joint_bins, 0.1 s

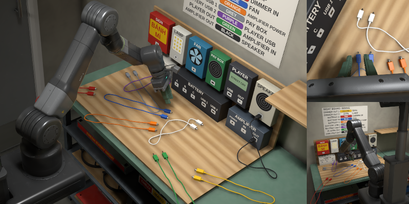R joints -14 52 79 -33 45 94, 678 5 92, 22 -35 -91, -84 -54 0, 28. Torso joints 484. Base. Camera -456 -1138 1357, 53 58 -63, 77 -63 7

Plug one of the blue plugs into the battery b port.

128 128 128 128 128 128 65 128 128 128 128
